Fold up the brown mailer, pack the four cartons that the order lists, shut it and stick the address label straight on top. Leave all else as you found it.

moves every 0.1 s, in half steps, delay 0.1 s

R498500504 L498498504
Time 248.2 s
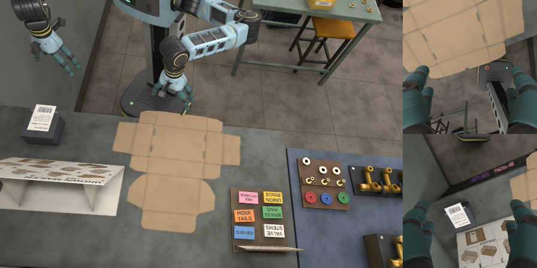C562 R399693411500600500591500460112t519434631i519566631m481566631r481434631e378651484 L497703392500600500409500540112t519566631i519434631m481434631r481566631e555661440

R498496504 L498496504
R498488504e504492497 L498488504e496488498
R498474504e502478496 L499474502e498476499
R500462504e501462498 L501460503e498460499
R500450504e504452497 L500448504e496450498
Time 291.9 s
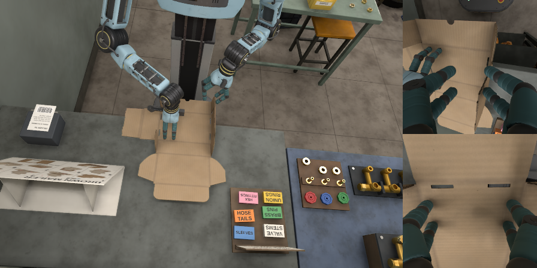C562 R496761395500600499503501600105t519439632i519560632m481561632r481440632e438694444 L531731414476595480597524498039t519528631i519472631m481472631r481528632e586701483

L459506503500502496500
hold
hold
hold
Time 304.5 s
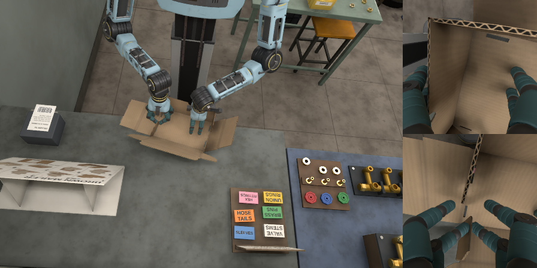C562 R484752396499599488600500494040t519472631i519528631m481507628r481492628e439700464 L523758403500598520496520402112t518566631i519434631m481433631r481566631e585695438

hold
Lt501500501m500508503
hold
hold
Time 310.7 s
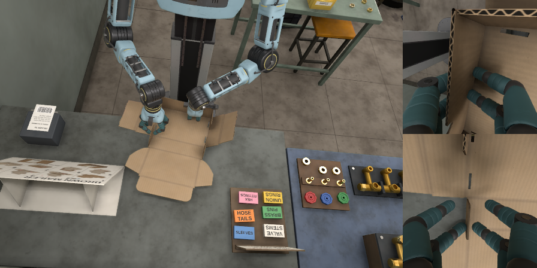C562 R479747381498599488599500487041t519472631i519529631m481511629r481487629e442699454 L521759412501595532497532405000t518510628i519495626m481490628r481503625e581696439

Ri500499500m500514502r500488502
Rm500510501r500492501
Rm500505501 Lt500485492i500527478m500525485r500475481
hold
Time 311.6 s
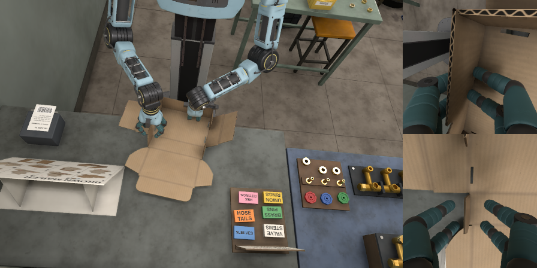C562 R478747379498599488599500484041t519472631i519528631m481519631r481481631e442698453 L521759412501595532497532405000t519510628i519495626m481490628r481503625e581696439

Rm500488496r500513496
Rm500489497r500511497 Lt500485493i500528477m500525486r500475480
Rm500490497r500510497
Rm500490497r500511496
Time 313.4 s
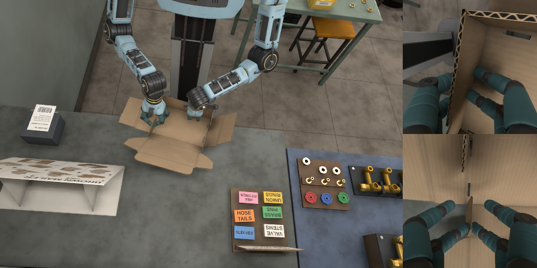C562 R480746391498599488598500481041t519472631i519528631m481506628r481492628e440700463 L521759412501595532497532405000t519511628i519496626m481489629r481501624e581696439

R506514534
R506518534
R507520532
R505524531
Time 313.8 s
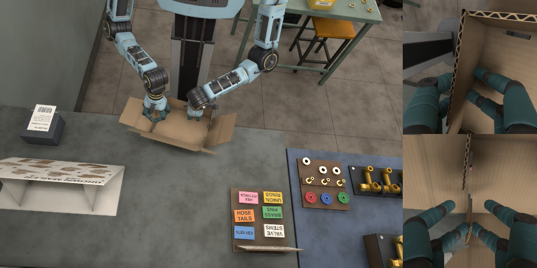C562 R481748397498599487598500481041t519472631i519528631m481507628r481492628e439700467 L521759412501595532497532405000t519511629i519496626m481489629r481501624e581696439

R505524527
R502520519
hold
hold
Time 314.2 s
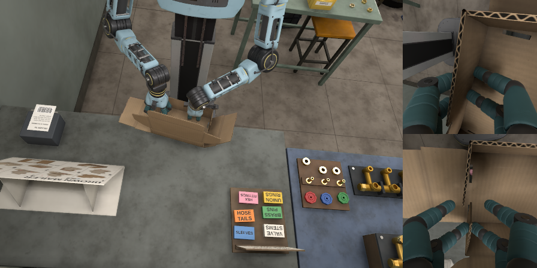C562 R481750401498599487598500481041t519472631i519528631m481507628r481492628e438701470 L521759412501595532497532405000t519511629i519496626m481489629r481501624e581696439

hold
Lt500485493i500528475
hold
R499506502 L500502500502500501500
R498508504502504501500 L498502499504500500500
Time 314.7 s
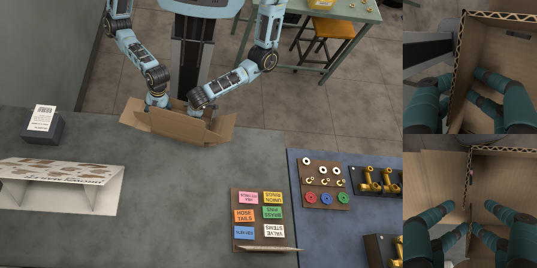C562 R481751401498599487598500481041t519472631i519528631m481507628r481492628e438701470 L521759412501595532497532405000t519511629i519496626m481489629r481502624e581696439

R497510505500506500500 L498502499506500501500
R497512507500508500500 L498502499507498499500
R497512507501508498500 L500502500507498499500
R496514509503506499500 L500502500507500499500
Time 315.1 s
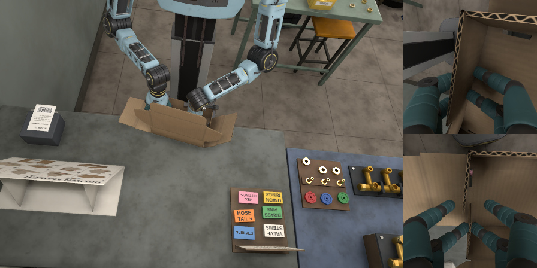C562 R481752402497599487598500478041t519472631i519528631m481507628r481492628e438701471 L521759412501594535497535406000t519511629i519496626m481489629r481502624e580695438

R497512507502506501500
hold
hold
hold
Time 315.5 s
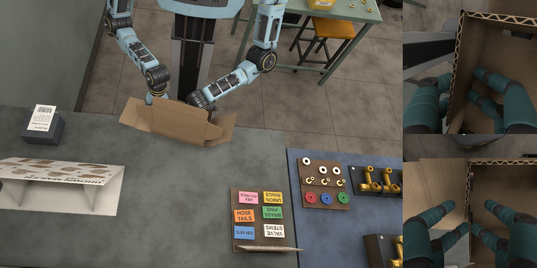C562 R481753403497599487597500475041t519472631i519528631m481507628r481493628e439701472 L521759412502593537497537407000t519511629i519496626m481489629r481502625e579695438

Rt500508500i500493500
Rt500516500i500489499
Rt500516499i500485496
Rt500517497i500485495
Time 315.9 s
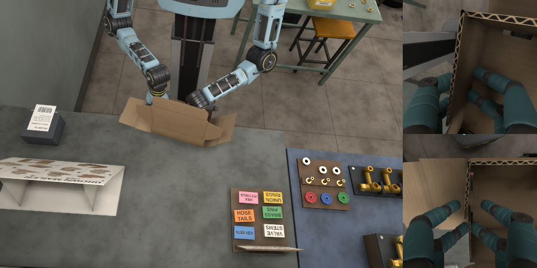C562 R481753403497599487597500475017t519485631i519519630m481506628r481493628e439701472 L521759412502593537497537407000t519511629i519496626m481489629r481502624e579695438

Rt500513497i500486495
Ri500488496
Rt500507498i500489496 Li500528474m500524487r500475479
Rt500510496i500489495
hold
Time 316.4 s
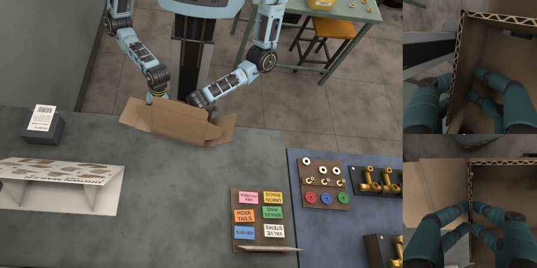C562 R481753403497599487597500475000t518495630i519509628m481506628r481493628e439701472 L521759412502593537497537407000t519511629i519496626m481489629r481502624e579695438

Rt500505498
Rt500507496
Rt500510494
Rt500512492
Rt500515491
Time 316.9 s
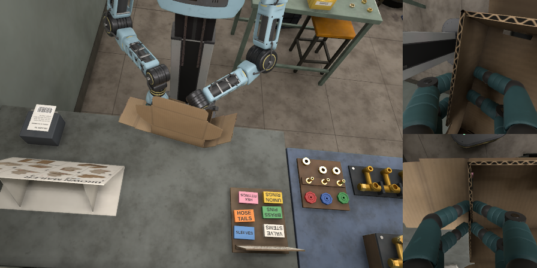C562 R481753403496599487597500475000t518496629i519510628m481506628r481493628e439701472 L521759412502593537497537407000t519511628i519496625m481489629r481502624e579695438

Rt500516490
hold
hold
R500504496503496499500 L498502504496498500500
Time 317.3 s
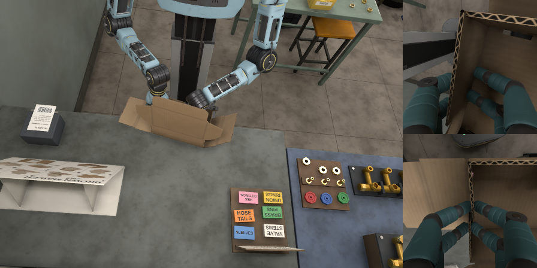C562 R481753403496599487597500475000t518498628i519511628m481506628r481493628e439701472 L521759412502593537497537407000t519511629i519496625m481489629r481502624e580695438

R500504491503492499500 L498500504488498501500
R502504481503486499500 L497500507479500501500t500486494
R503504475500480500500 L496500509471500501500
R506504469500476500500 L495500511464500501500i500529473m500523488r500474478
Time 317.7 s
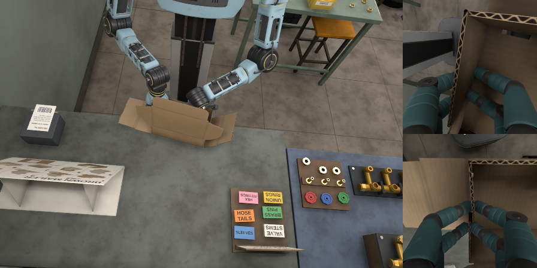C562 R481753401498599488598500482000t519498628i519511628m481506628r481492628e438701470 L520759412501597526497526404000t519511629i519496625m481490629r481502625e583696440

R507504468500474500500 L494500513462502502500m500521489r500474478
R505504471501478498500 L494500513467502500500m500519490
R504504478501484498500 L497500512474504499500m500517492
R501504485 L496500509485504499500
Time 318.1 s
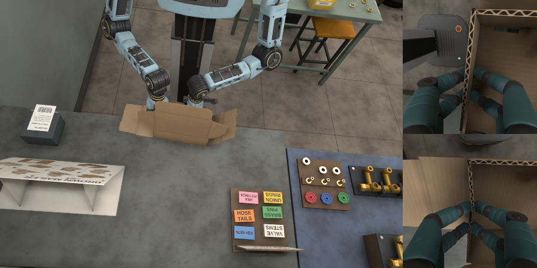C562 R482753397499599487600500494000t519498628i519511628m481506628r481492628e438700465 L519759413499600508499508400000t519510629i519496625m481493628r481505625e587697444

Lm500515493
Li500530472m500514493
hold
Lr500470476
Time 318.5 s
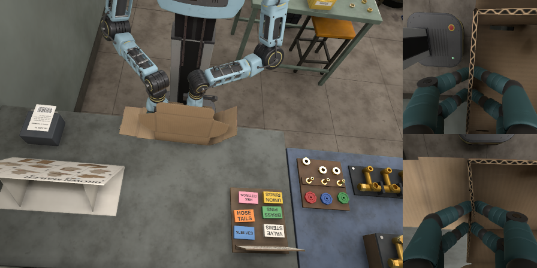C562 R483753396500599487600500497000t519498628i519511628m481506628r481492628e438700465 L519759413499600503499503400000t519509629i519496625m481494628r481506625e588697445

Li500529472
R500504496502500501500 Lt500492497i500522484m500510496r500477485
Lt500507503i500511495m500494504r500489497
Lt500526507i500476510m500473508r500523510
Lt500544505i500448508m500448505r500545509
Lt500545499i500442503m500449500r500548505
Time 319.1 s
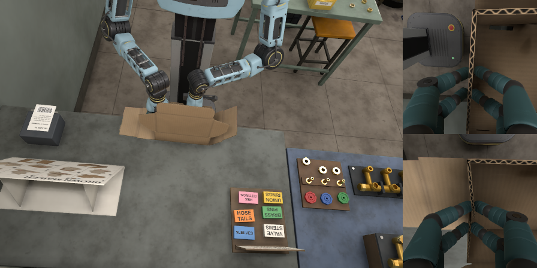C562 R483753395500599488600500497000t519498628i519512628m481506628r481492628e438700464 L519759413499600504498504400041t519534636i519477634m481470636r481524634e588697445

Li500462498m500465496r500537498
Lt499516496i500478495m500482495r500526494
Li500490497r500514496
hold
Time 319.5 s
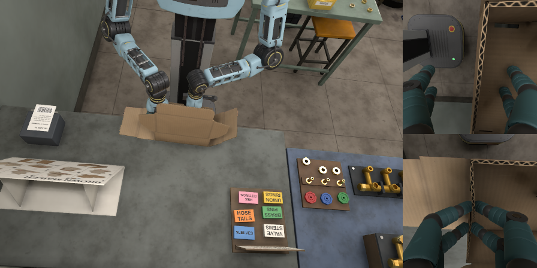C562 R483753395500599488600500497000t519498628i519512628m481506628r481492628e438700464 L519759413500600504497504400112t518565631i519436632m481435631r481564632e588697444

R497506501 Lt500489500i500510500m500511500r500489500
R499508502 Li500512500r500488500
L503480499498500499500t500490500i500511500m500512500r500489500
L505446494494500499500t500490499i500510499m500510499r500490499
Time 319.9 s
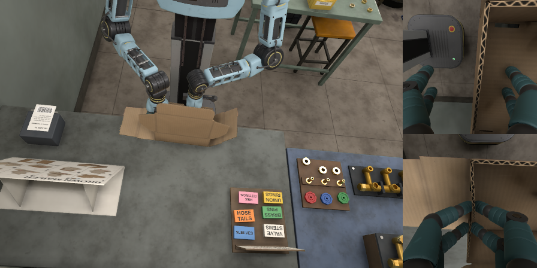C562 R483753395500599487600500497000t519498628i519512628m481506628r481493628e438700464 L519759413500600504497504400094t518555632i519444632m481444632r481555632e588697444

L509416482487502500500t500490499i500510499m500511499r500490498
L513402468482504500500t500489494i500510494m500511493r500489493e521488483
L522402458480498504500t500488487i500512488m500513487r500487487e525488485
R497508501 L531404453484486510500t500493497i500508499m500508499r500493500
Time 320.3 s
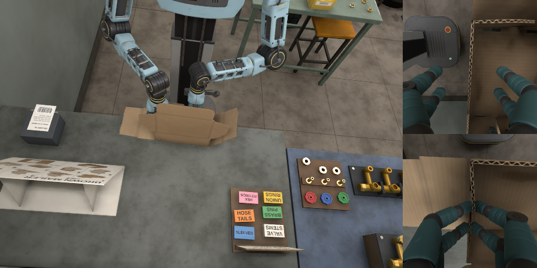C562 R483753395500599487600500497000t519498628i519512628m481506628r481493628e438700464 L521744409499600494496494400065t518540625i519459627m481460626r481540626e591695442

L546416455491466518500t500489498i500518499m500517498r500483496
L557430463502446528500t500498497i500504496m500502497r500498497
L567446472511432536500t500493496i500513495m500512495r500488495
L570456478516424541500t500487494i500521490m500521490r500480491
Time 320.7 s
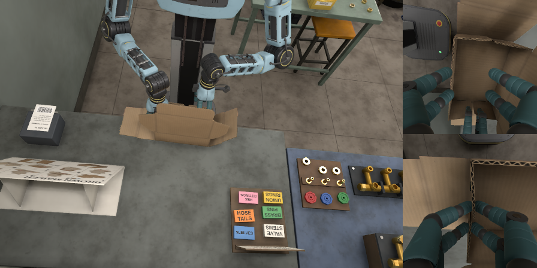C562 R483753395500599487600500497000t519498628i519512628m481507628r481493628e438700464 L530731402486599491523495403046t518532621i519470623m481470622r481530622e601693445

L575464482518422542500t500504500i500495500m500495500r500505500e560492575
L577468481518420542500t500500498i500501498m500501498r500499498e554490583
L585480480516420536500t500510499i500485498m500485499r500515499e550488586
L594498478513424528500t500505498e545484583
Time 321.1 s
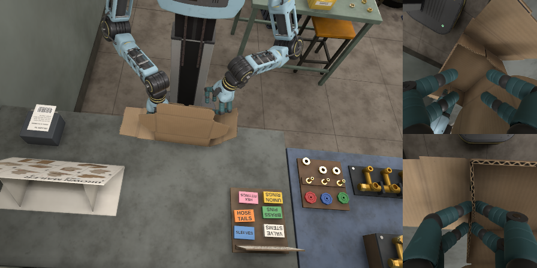C562 R483753395500599487600500497000t519498628i519512628m481506628r481493628e438700464 L540726399468594491559512420038t518530619i519475621m481475620r481526620e610692459

L602516477509432518500i500491498e537482575
L602530476505440509500e528482567
L602536476504444502500e520484556
L601540475503446499500e513488548
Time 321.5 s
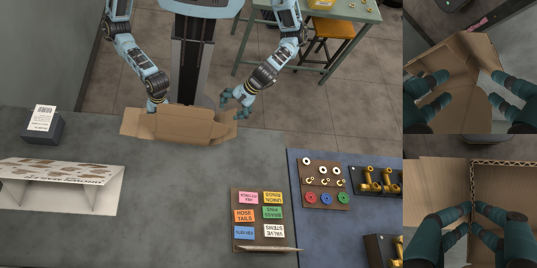C562 R483753395500599487600500497000t519498628i519512628m481506628r481493628e438700464 L559729394463591481585525453054t518535618i519465618m481465618r481535618e616689471

L602542476503448499500e507492541
L602542476503448499500e501496536
L582534481503458499500
L550522488502474496500
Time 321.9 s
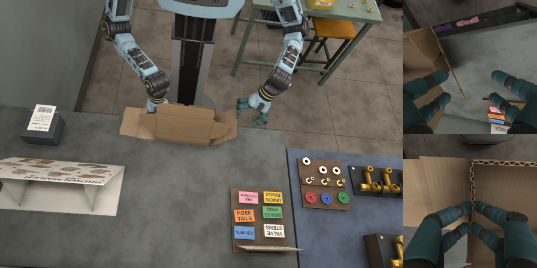C562 R483753395500599487600500497000t519498628i519512628m481506628r481493628e438700464 L575735390469591474594526478054t518535618i519465618m481465618r481535618e617688477

L520510496
hold
hold
hold
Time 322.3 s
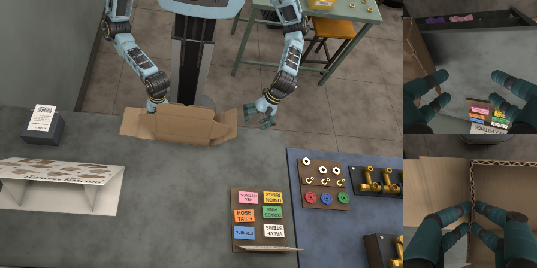C562 R483753395500599487600500497000t519498628i519512628m481506628r481493628e438700464 L579737389472592472596525486054t518535618i519465618m481465618r481535618e616688478

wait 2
L496498500
hold
L496498500
hold
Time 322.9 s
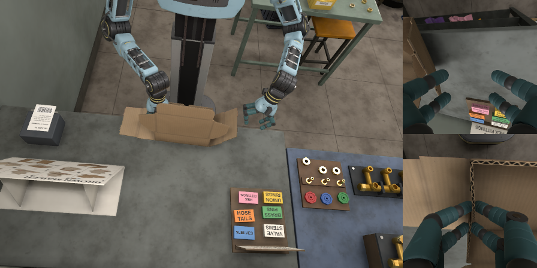C562 R483753395500599487600500497000t519498628i519512628m481506628r481493628e438700464 L579737389472592472596524485054t518535618i519465618m481465618r481535618e616688477

hold
hold
L499526493
L499550488500502500500
L490554489
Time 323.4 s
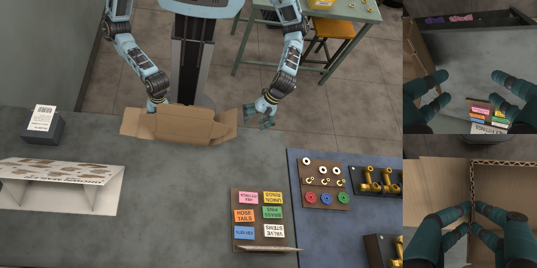C562 R483753395500599487600500497000t519498628i519512628m481506628r481493628e438700464 L579741388472592472596525485054t518535618i519465618m481465618r481535618e615689476

L478538496
L459504503
L442474506
L430456507e477516491
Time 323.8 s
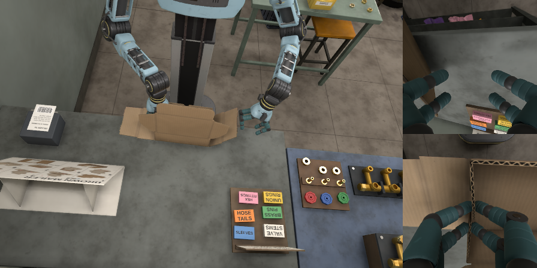C562 R483753395500599487600500497000t519498628i519512628m481506628r481493628e438700464 L575744387472592473596524485054t518535618i519465618m481465618r481535618e613691475

L424452506
L419458508
L415466506
L412476507
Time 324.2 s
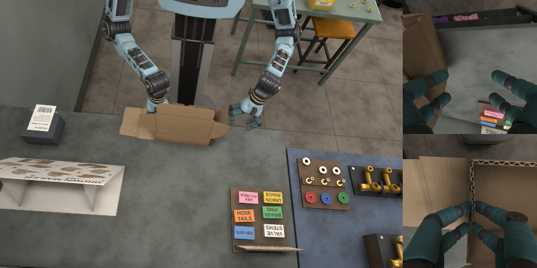C562 R483753395500599487600500497000t519498628i519512628m481506628r481493628e438700464 L562737388472592472596524485054t518535618i519465618m481465618r481535618e608694472

L412484507
L413494510499500497500e451524481
L416500509498498495500e447524481
L421512509498496490500e444522482
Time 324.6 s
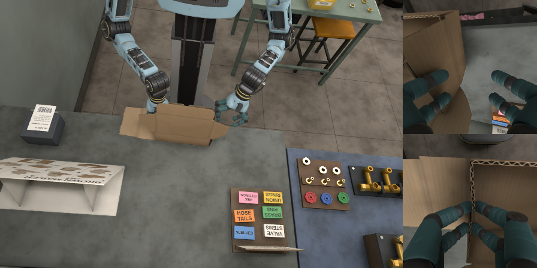C562 R483753395500599487600500497000t519498628i519512628m481506628r481493628e438700464 L546735390474592472596523485053t518535618i519466618m481465618r481535618e600698468

L427526509500496487500e445520481
L437544508503496484500i500496501e444516478
L451558505509496480500i500495501
L469568505516494476500i500494501
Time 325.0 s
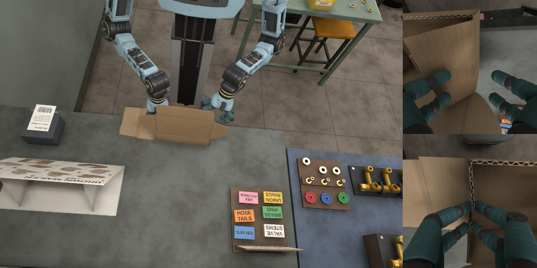C562 R483753395500599487600500497000t519498628i519512628m481506628r481493628e438700464 L535741391483595473598514488050t518535618i519468617m481465618r481535618e591701465

R499508502 L485568504518494475500
L495550502513496482500i500494502
L499528502507498490500
Li500495501
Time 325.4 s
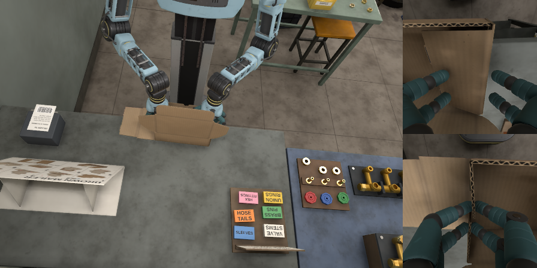C562 R482753395500599487600500497000t519498628i519512628m481506628r481493628e438700464 L533750391494598481599504491054t518535618i519465618m481465618r481535618e585701460

hold
hold
Li500497500
L502514501504500497500t500493494i500507494m500507494r500493494
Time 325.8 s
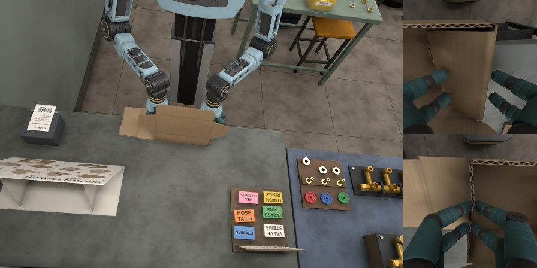C562 R483753395500599487600500497000t519498628i519512628m481506628r481493628e438700464 L533750391495598481600504491055t518535618i519464618m481465618r481535618e585702460

L502538501512498493500
L503550499516498490500t500494495i500507495r500494495
L504546500517500493500t500500501i500499501m500503497r500499500
L504538500512500497500t500502501m500503497r500501501
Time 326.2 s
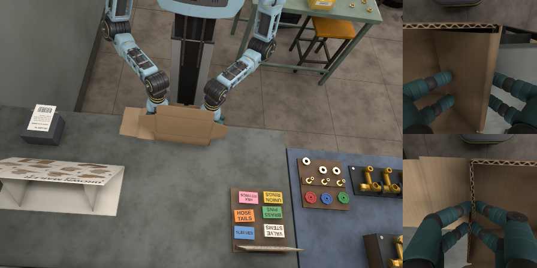C562 R483753395500599487600500497000t519498628i519512628m481506628r481493628e438700464 L534756391499599488600500492040t518528612i519471613m481472613r481529613e582701457

L504528500510500498500
L506520501507500499500m500503497
L508516502507500499500t500497499i500505499m500503499r500496499
L508516502t500496499i500507498m500504500r500494498
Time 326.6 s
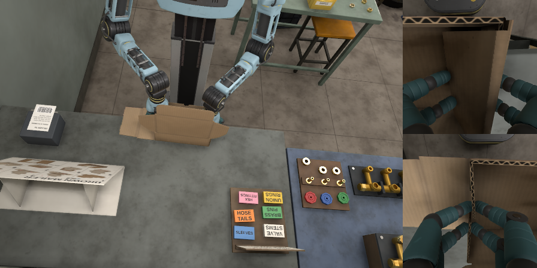C562 R482753395500599487600500497000t519498628i519512628m481506628r481493628e438700464 L535761391500600495600500492044t519529613i519469615m481476609r481529614e581701455

L506516501506500501500t500496498i500508496m500503500r500494497
L506514501t500497498i500506496
L507512499504500500500m500501499r500497498
L509510500504500500500t500498498i500503497m500502499r500498498
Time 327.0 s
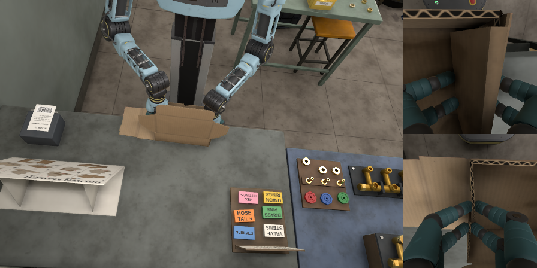C562 R482753395500599487600500497000t519498628i519512628m481506628r481493628e438700464 L536763391499600498600500492032t519524611i519476612m481479608r481523611e581701454

L509510500t500498498i500504497m500504499r500497497
L508508502503500499500t500497498i500504497m500504499r500497497
L506506501t500495497i500506495m500508498r500494496
Lt500495497i500505496r500494497
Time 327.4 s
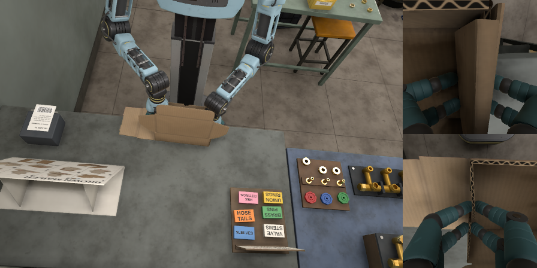C562 R482753395500599487600500497000t519498628i519512628m481506628r481493628e438700464 L537765391500600500600500492024t519521608i519480608m481483606r481519607e581701454

Lt500495498i500505497m500507499r500494498
L502500501t500496499i500504499m500506499r500495499
L504500502t500496499i500505499m500506499r500495499
Lt500496499i500505499m500507498r500494498
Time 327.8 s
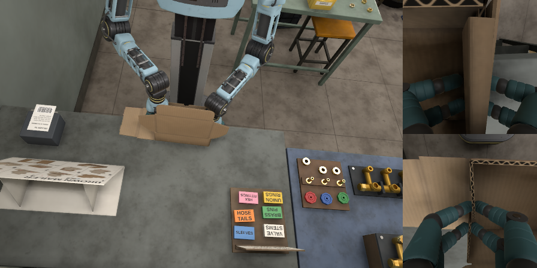C562 R483753395500599487600500497000t519498628i519512628m481506628r481493628e438700464 L537765391500600500600500492013t519516607i519486605m481489606r481514606e581701454

L502500501t500496498i500505498m500507497r500494497
Lt500495499i500505499m500507497r500493497
Lt500495498i500505498m500507496r500492496
Lm500508496r500492496
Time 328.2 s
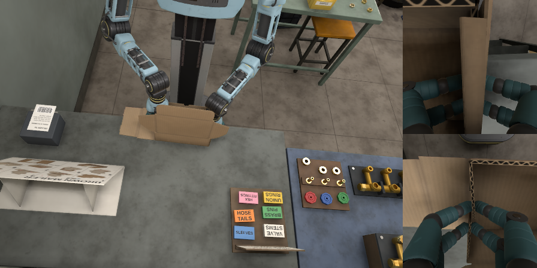C562 R483753395500599487600500497000t519498628i519512628m481506628r481493628e438700464 L538765391500600500600500492005t519512606i519490604m481492606r481512606e581701454

Lt500496498i500504498m500509495r500492495
Li500505498m500509494r500491495
Lt500495497i500505497m500510493r500491494
L500502500t500496498i500504498m500507495r500493496
L500508500t500499499i500501499m500503498r500497498
L499516502t500501500i500499500m500499500r500501500
L499522502
L499528502
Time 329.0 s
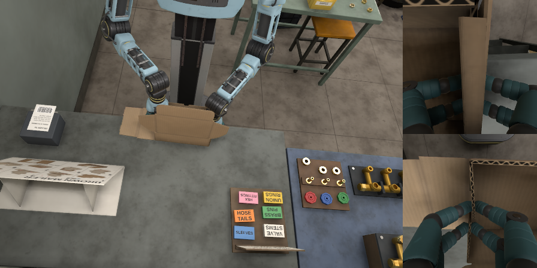C562 R482753395500599487600500497000t519498628i519512628m481506628r481493628e438700464 L538766391500600499600500492006t519513606i519490604m481491606r481513606e581701453

L500524500
hold
hold
hold
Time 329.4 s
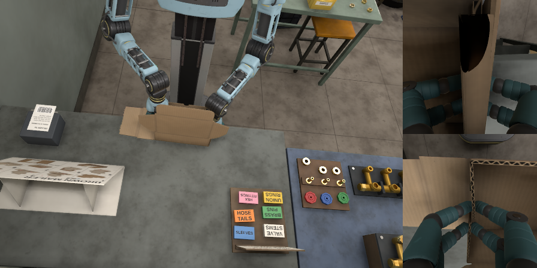C562 R482753396500599487600500497000t519498628i519512628m481506628r481493628e438700464 L537766391499600499600500492007t519513606i519490604m481491606r481513606e581701453

Lt500502503i500497504m500498503r500501503
Lt500500502i500500503m500501501r500498501
L501524503t500498499i500503499m500504498r500495498
Lt500496497i500505497m500506496r500494496
Lt500496498i500505497m500506497r500493497
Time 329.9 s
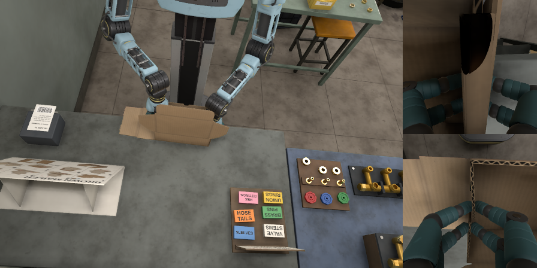C562 R482753396500599487600500497000t519498628i519512628m481506628r481493628e438700464 L537766391499600499600501492005t519513607i519491606m481492607r481513607e581701453

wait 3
L501522503
L501516503
L501508503
L501506503
hold
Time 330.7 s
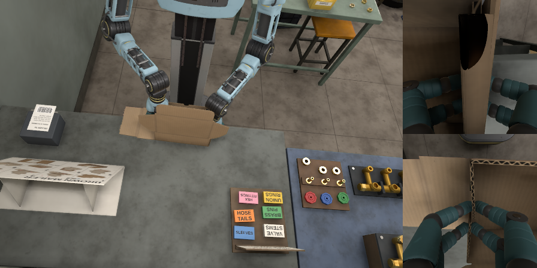C562 R483753395500599487600500497000t519498628i519512628m481506628r481493628e438700464 L538766391500600499600500492005t519513608i519491607m481492607r481512608e581701453

hold
Lr500494496
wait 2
L499516502t500498499i500502499m500503498r500497498
L499522502t500500499i500500499m500500499r500500501
L501522503t500502500i500498500m500498500r500502500
L501522503t500504500i500496500m500496500r500504500
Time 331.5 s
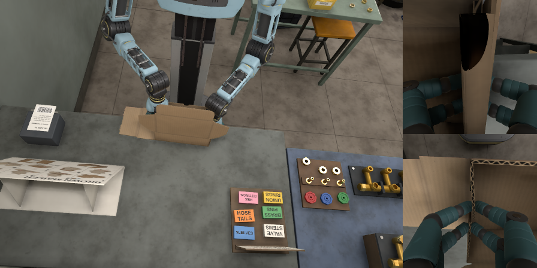C562 R482753396500599487600500497000t519498628i519512628m481506628r481492628e438700464 L537766391499600499600500492006t519513608i519491607m481491607r481513608e581701453

Lt500506501i500492501m500491501r500506500
Lt500506501i500491502m500490502r500506501
Lt500502501i500494502m500493501r500503501
Lm500497501
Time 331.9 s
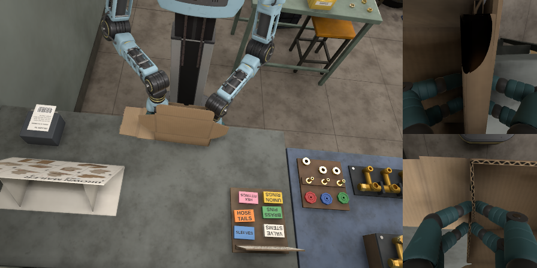C562 R482753396500599487600500497000t519498628i519512628m481506628r481493628e438700464 L537766391499600499600501492020t519520609i519483608m481483608r481519608e581701453

Lm500498501
hold
Li500498502m500498501
Lm500498502
Lt500495500i500504501m500504501r500495500
hold
Lt500495500i500504501m500504501r500495500
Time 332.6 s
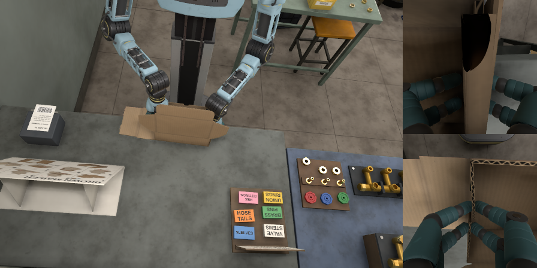C562 R482753396500599487600500497000t519498628i519512628m481506628r481493628e438700464 L537766391499600499600501492013t519515609i519485608m481485608r481516609e581701453

Lt500495500i500504501m500504501r500495500
Lt500501500i500504501m500504501r500497500
Lt500501500i500504501m500504501r500501500
Li500504501m500504501
